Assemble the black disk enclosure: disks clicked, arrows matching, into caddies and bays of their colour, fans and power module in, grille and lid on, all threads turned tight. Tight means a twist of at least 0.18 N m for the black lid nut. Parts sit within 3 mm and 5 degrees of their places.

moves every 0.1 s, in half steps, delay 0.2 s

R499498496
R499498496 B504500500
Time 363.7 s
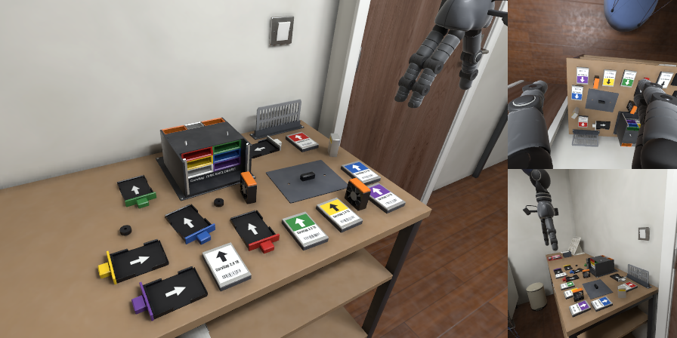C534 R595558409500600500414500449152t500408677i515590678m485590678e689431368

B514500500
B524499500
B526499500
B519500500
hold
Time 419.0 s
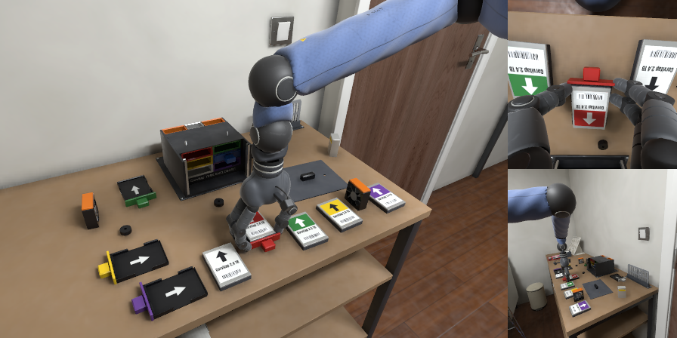C534 R510639390499600500412498453066t500454676i515545678m485541677e604513427

R432430546507498504500e468450489
R424434550509498505500e453426481
R423436554509496505500e452426479
R438448548507498504500e465456484
R459466539506498502500e476480489
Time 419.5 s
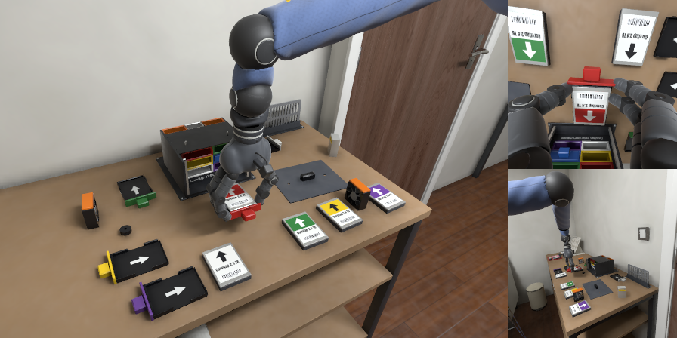C534 R495624401496600504413498451066t500454676i515545678m485541677e595497424

R479484525504500501500e485494494
R491492510
R496494499
hold
hold
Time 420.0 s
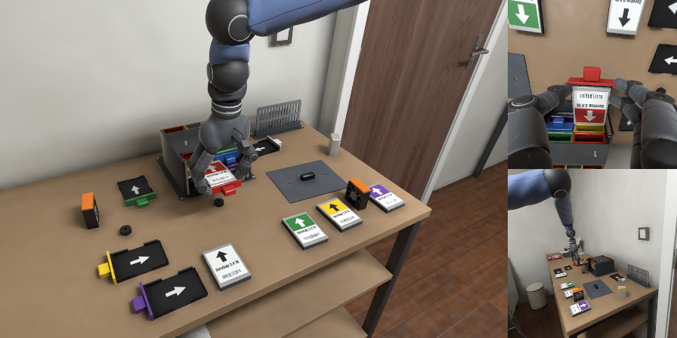C534 R487618408495600507413499450066t500454676i515545678m485541677e591494422

hold
hold
R501498498
hold
hold
hold
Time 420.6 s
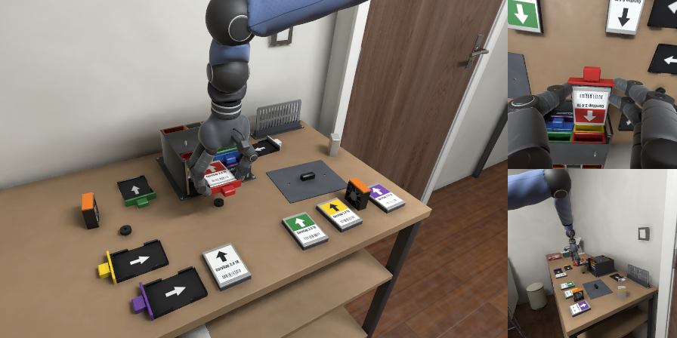C534 R487619408495600507413499450066t500454676i515545678m485541677e591494422

R490498506504500501500
R481498518506502500500
R472498536506502500500
R466496551504502499500
R467496553
R471496546e479502494
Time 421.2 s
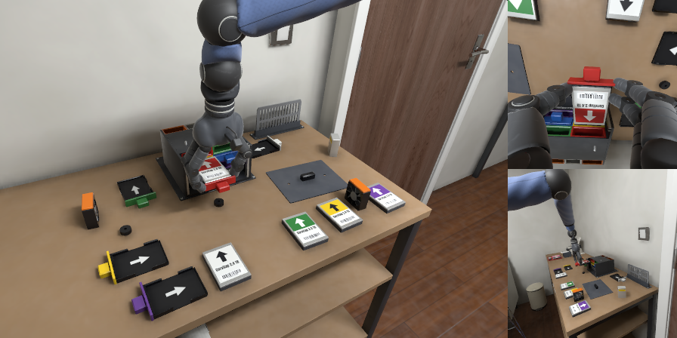C534 R481619417495599510413501451066t500454676i515545678m485541677e587495421

R478496536
R483494524
R491496512
hold
hold
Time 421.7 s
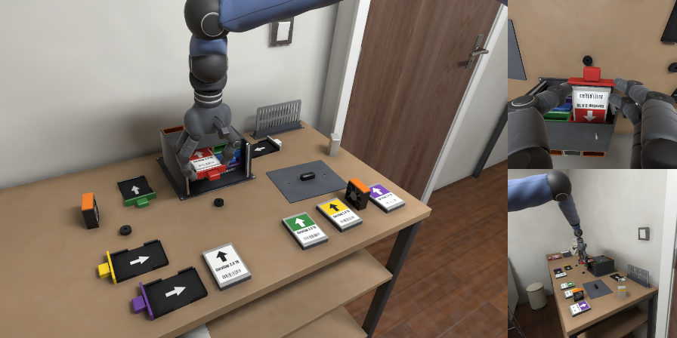C534 R477619425495599510413501452066t500454676i515545678m485541677e583495420

hold
Rt500519497i500483498m500487498
Rt500499500i500499500m500499500
Rt500499500i500501500m500501500
Rt500498500i500503500m500502500
R501498498t500498500i500504500m500504500
Rt500493500i500508500m500510500
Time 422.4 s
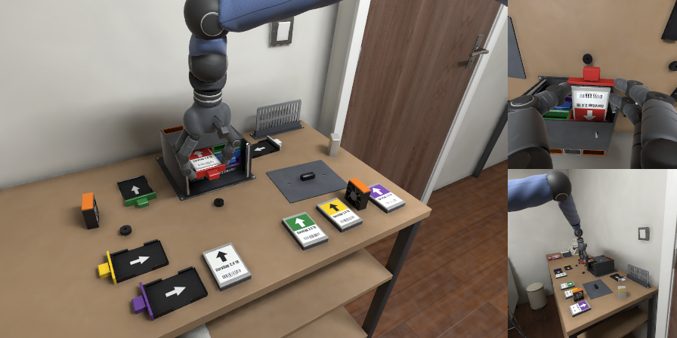C534 R477619425495599511413501451071t500451676i515547678m485543678e583495420

Rm500511500
hold
Rt500498501
hold
R503498490
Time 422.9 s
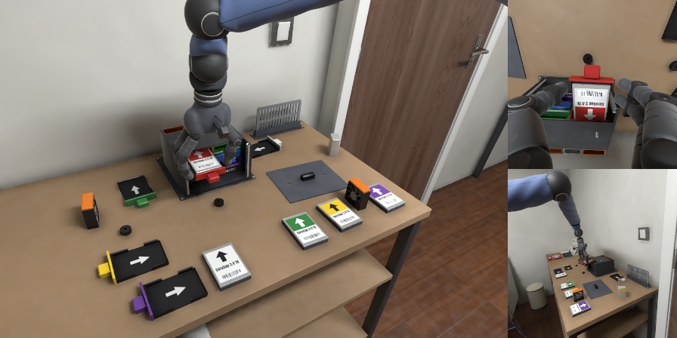C534 R477619425495599511413501451087t500445676i515555678m485554678e583495420

R510498478498500499500
R522498456495500497500
R536500433491500495500
R543502431491500495500e523506508
R543502447493500496500e519500505
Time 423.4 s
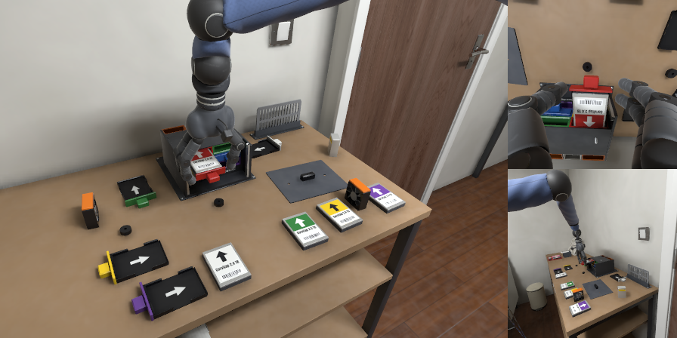C534 R481619417497600507413501451088t500444677i515555678m485554678e586496421

R546506475493500496500e530508510
R556512509493498496500e548514515
R556514530e552516516
R543512534496500499500e539512510
R518504534498500499500
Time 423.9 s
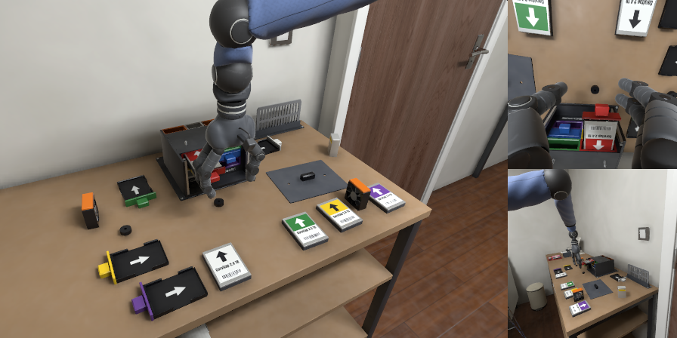C534 R495622413499600502413500450088t500444677i515555678m485554678e596497424

R495496536502500501500
R477490541509500505500
R467490553518500509500
R465494561522502512500
R464498559522502512500m500501501e494500498
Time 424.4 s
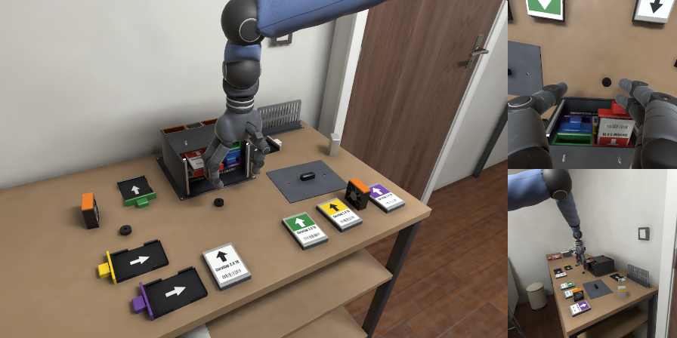C534 R492622426495599509413500450088t500444677i515555678m485554678e598497424

R471498548516502509500
R476494535509500505500
R483494526
R486496521m500499500
R489496518
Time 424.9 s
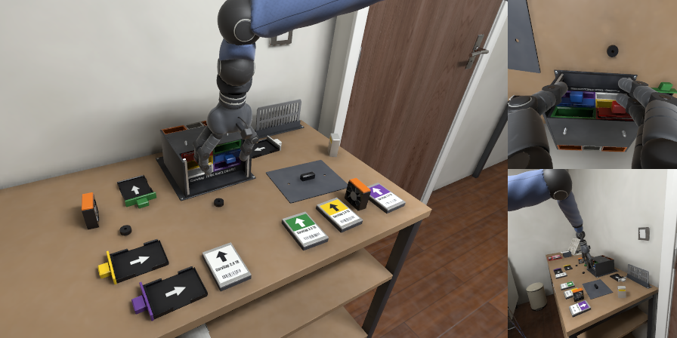C534 R486622437490598517414500449088t500444677i515555678m485555678e596497424

hold
hold
hold
hold
R499496498t500497500i500502500m500503500
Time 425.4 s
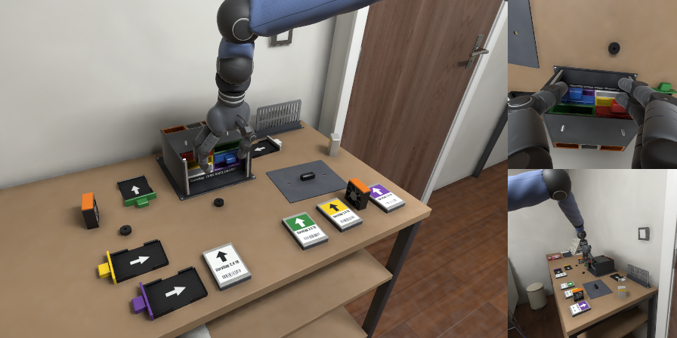C534 R486622438490598516415500447088t500444677i515555678m485554678e596497424

R507494483
R522488458m500504500e516492502
R538482434e526486503
R555484426498504499500m500501500e540488505
R568496431494504498500e548498507
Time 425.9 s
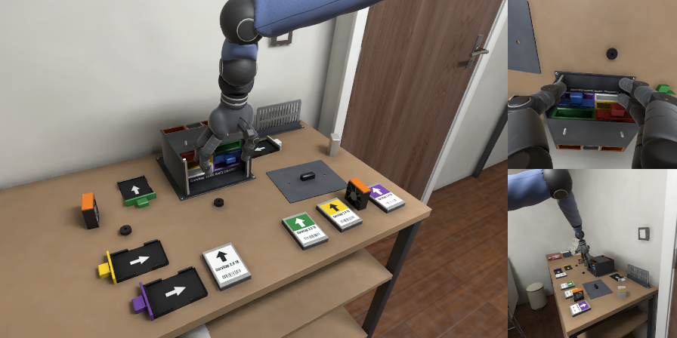C534 R491620429490598518413500450093t500442677i515556678m485558678e599495424

R576510440491504495500m500499500
R581518443489504495500
R586524442487504494500
R586524440487502494500e562518508
R586522440487502494500
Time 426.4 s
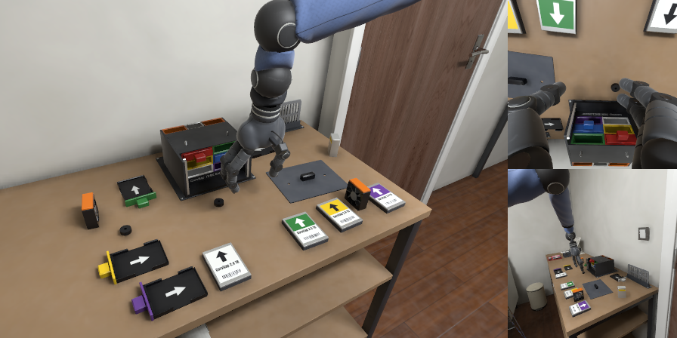C534 R513624413493599510412498453093t500442677i515556678m485557678e615496426

R586520442489504495500
R583522444489504495500
R576520450489502495500e556516500
R558514462491502495500
R536508474495502497500
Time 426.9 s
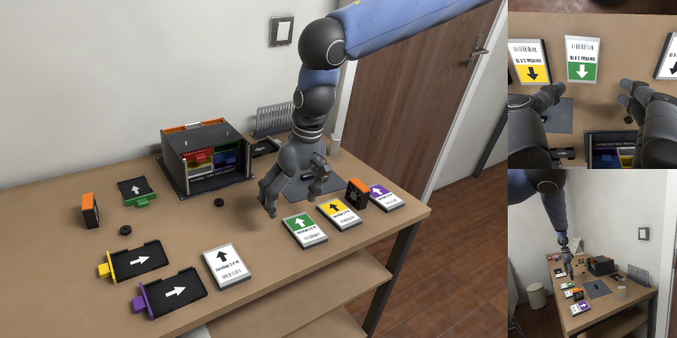C534 R534630399496600501411497455093t500442677i515556678m485557678e631500427

R516502486
hold
hold
hold
R501506498498500499500t500504500i500495500m500495500
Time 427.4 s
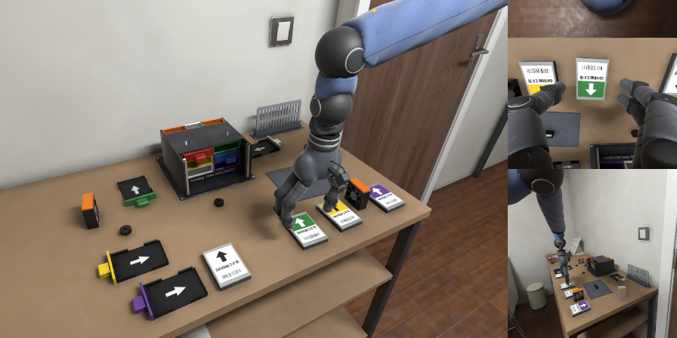C534 R537631397497600500410497456093t500441677i515556678m485557678e634501427

R501520498
R501538498t500504500m500495500
R498550499500498500500t500504500i500495500m500495500
R498544499t500504500i500495500m500495500
R501528498t500504500i500495500m500495500
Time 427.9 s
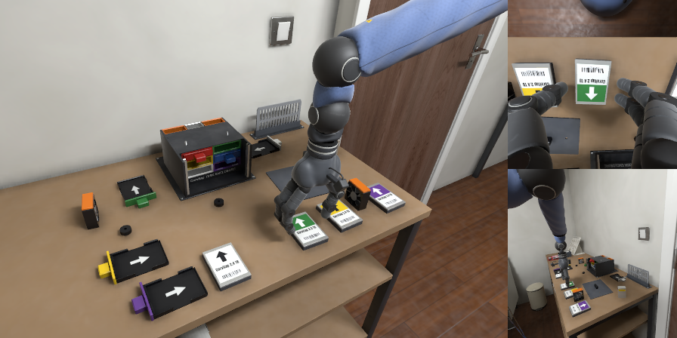C534 R537638397498600499410497456083t500446677i515551678m485552678e633507428

R501510498t500504500i500495500m500495500e502506501
Rt500505500i500495500m500495500
Rt500505500i500495500m500495500
R499498498t500505500i500495500m500495500
Rt500505500i500501500m500495500
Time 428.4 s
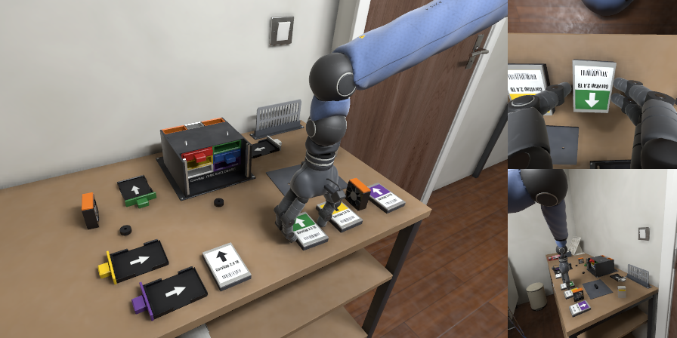C534 R538642397498600499411497455069t500453677i515544678m485544678e632509428

Rt500507499i500495499
Rt500521495i500484497m500485497
Rt500534490i500473494m500474494
Rt500538488i500470492m500471492
Rt500538488i500469492m500469492
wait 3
R501494498
hold
hold
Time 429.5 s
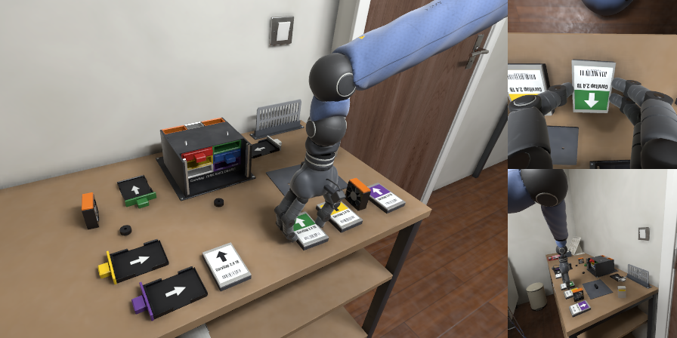C534 R538642397497600499411497455063t500456676i515542678m485542678e632509428

hold
R499480498
R494460498
R483430502
R472406505e490442491
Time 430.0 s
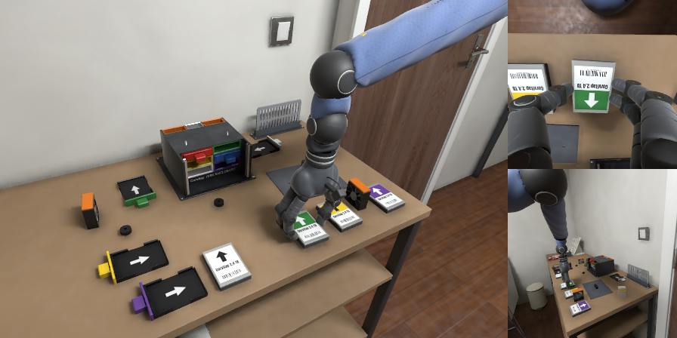C534 R537639398497600499411497455063t500456676i515542678m485542678e633507428

R458394510e480436490
R449394513501498498500e473438491
R435408518e459450491
R422420523e447456490
R408442525500498500500e430472492
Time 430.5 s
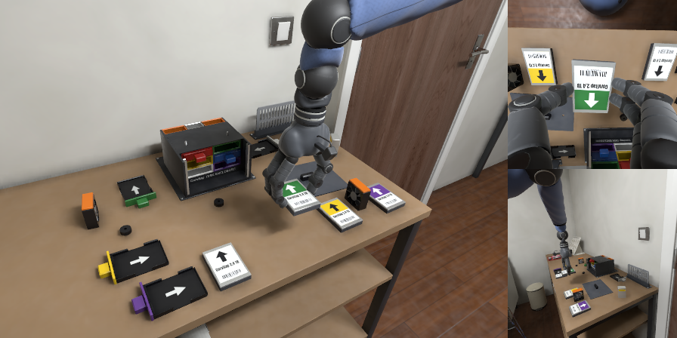C534 R526614401498600499411497455063t500456676i515542678m485542678e627491426

R399460529e418480490
R394482532500498500500e409492490
R392492531
R392496533502498501500
R392496533
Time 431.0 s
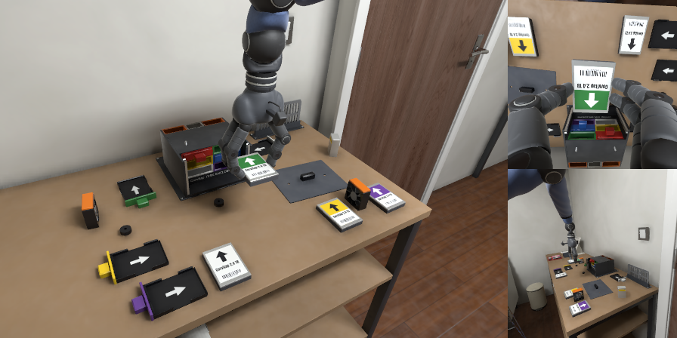C534 R497605410498600498412498453063t500456676i515542678m485542678e604486423

R392496533501498502500
R390496531501496502500e399512475
R390498531e395508468
R390498531
R394500534502498501500
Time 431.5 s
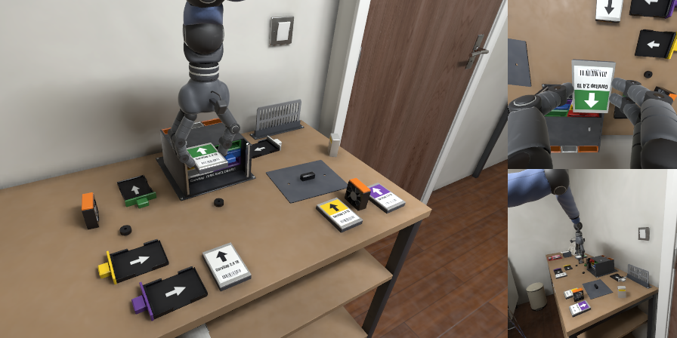C534 R468606419498600498413497451063t500456676i515542678m485542678e577488416

R394502534
R394514532504498501500
R399532531503498503500
R410556528503498503500
R423574525e396574439
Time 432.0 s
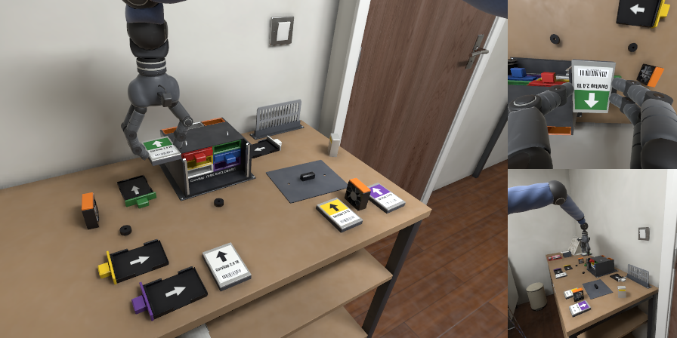C534 R443609427499600497414497450063t500456676i515542678m485542678e548496404

R439588519504498501500
R451588514
R466572510
R480546507
R493520504
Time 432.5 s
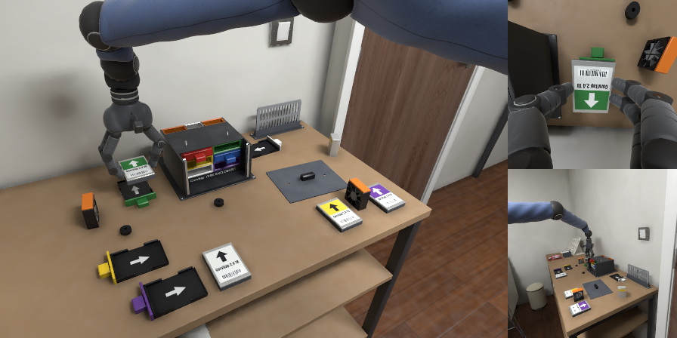C534 R426631433498600498414497449063t500456676i515542678m485542678e527515390

hold
hold
hold
hold
hold
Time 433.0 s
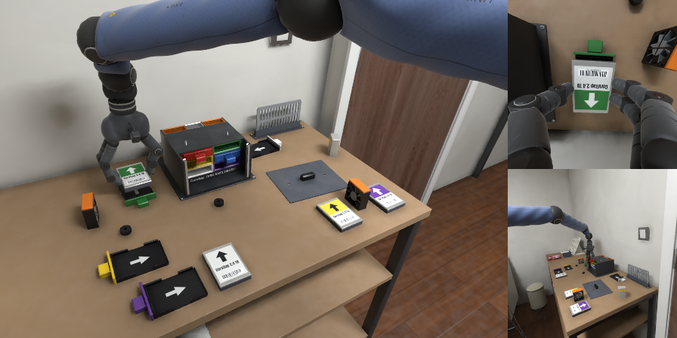C534 R426633433498600499414497449063t500456676i515542678m485542678e525517388

R503498497
R505498497
R505498497
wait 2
R500508494500498500500
R498522491499498502500
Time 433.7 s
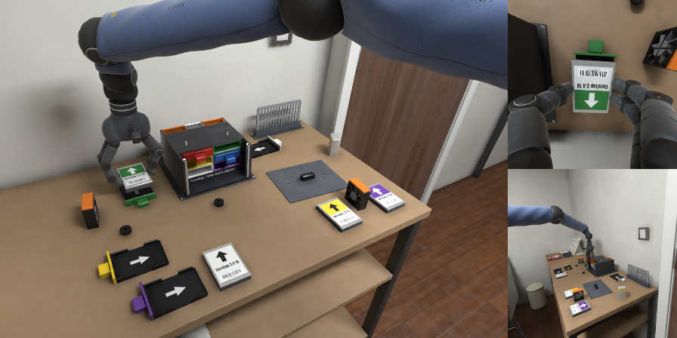C534 R426633433498600499414497449063t500456676i515542678m485542678e526517389

R496534491499498502500
R499534496
R501532496
R501524496
R501520496
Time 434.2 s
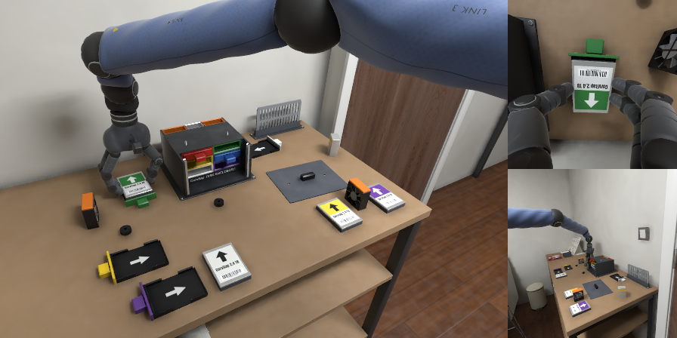C534 R425642433497600498415496448063t500457676i515542678m485542678e525523388

R501526496
R501528496
hold
hold
R503532497
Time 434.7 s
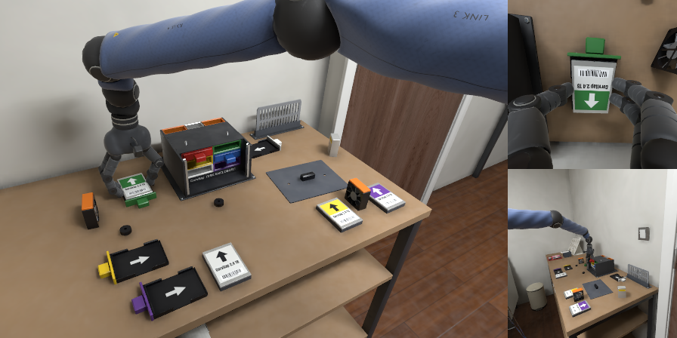C534 R425642433496600499415496448063t500457676i515542677m485542678e524525387

R503534497
R503534497
R501534496
hold
hold
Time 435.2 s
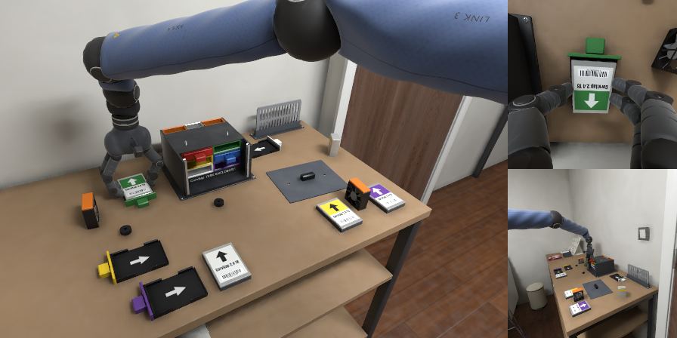C534 R425642432496600499415496448063t500456675i515542677m485542677e524525387

R501514496501500496500t500520496i500484498m500484498
R501498496502500494500t500501500i500500501m500500501
R501494496t500499500i500501500m500501500
R503494495t500498500i500503500m500503500
R512496485t500498500i500504500m500504500
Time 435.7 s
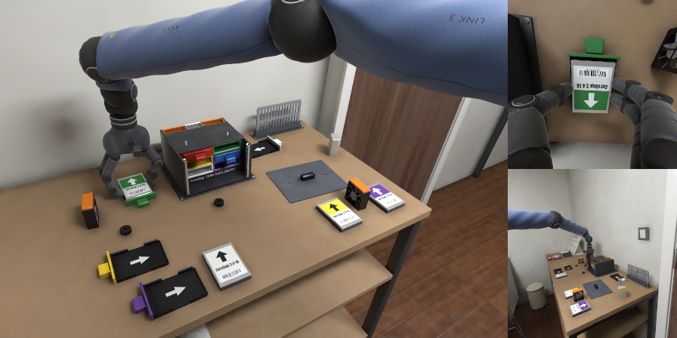C534 R425642433498600499415498447067t500454676i515543678m485543678e523525385

R519496474t500493500i500508500m500508500
R526498464t500491500i500509500m500509500e527480530
R528500456t500494500e532482527
R522502464i500503500
R512508478
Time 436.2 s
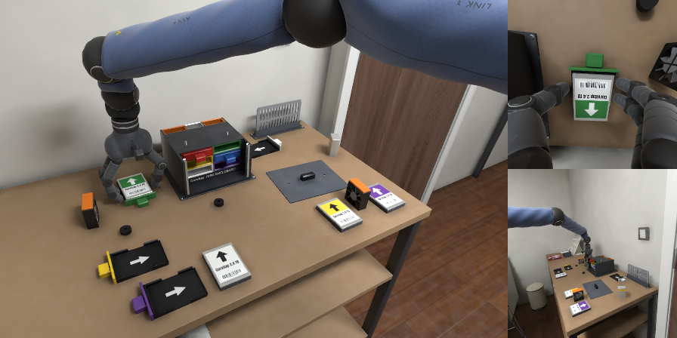C534 R430642425498600500415499447085t500445676i515553678m485553678e530519393

R505506491
R502502494t500500501
Rt500500501
hold
Rt500505500i500496500m500495500
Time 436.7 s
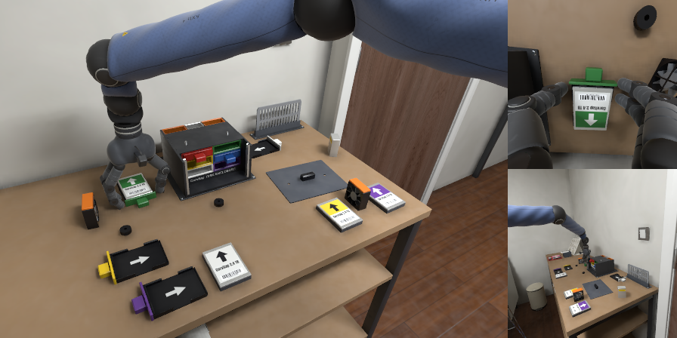C534 R431643424499600500415499447086t500445676i515553678m485553678e532519395

Rt500512500i500488500m500487500
Rt500512500i500488500
Rt500512500i500501500m500490500
Rt500512498i500492499m500493499
R499504496t500527495i500481497m500482497
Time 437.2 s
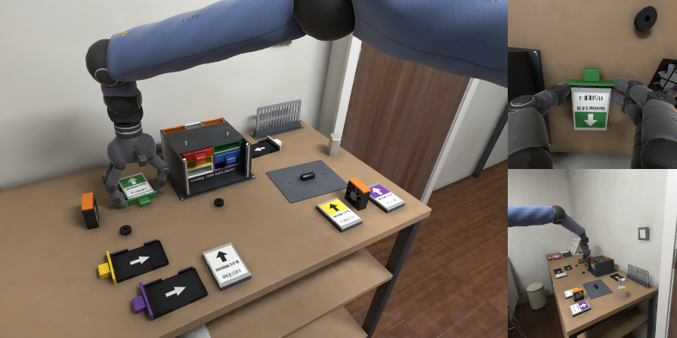C534 R431643424499600500415499447072t500452676i515547678m485545678e532519394

Rt500538490i500470494m500472494
Rt500537490
Rt500539488i500469493m500469493
R499502496
R499498496t500539489
R499486496
R499466496
R499432498
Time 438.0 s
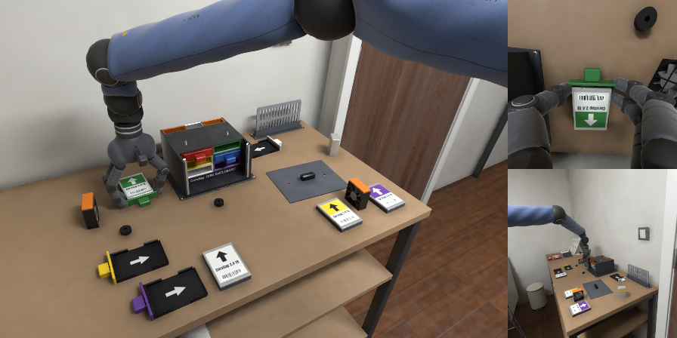C534 R431642424499600500415499447067t500455676i515545678m485544678e532518395

R499402498
R501386498
R503384497e502436492
R509392496e510434494
R522404495
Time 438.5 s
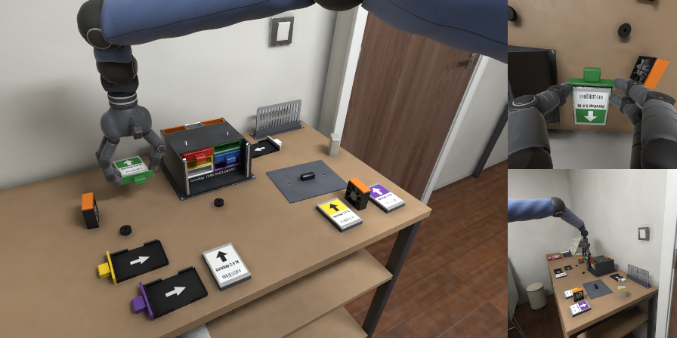C534 R431619423499600499415498448066t500455676i515545678m485542678e536503396

R548430492500500500500
R573454490502500501500
R596478490503502503500
R606490489
R611496486502502501500e606486553
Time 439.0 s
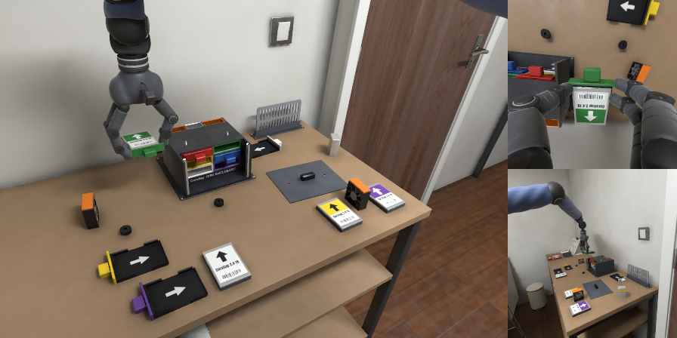C534 R446603422497600501415498448066t500455676i515545678m485542678e554490405

R610496484504500501500e602488546
R610498484504500501500e603490540
R611500486502502501500e602494536
R611498486502502501500e601496531
R611496488502502501500e602498527
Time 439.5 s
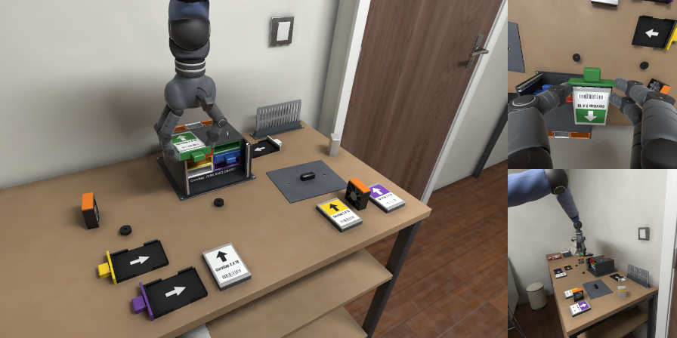C534 R478603419495600505414498449066t500455676i515545678m485542678e583485418

R611500486502502501500e602496521
R607504485504502501500
R588516488
R564532492
R534554497501500498500
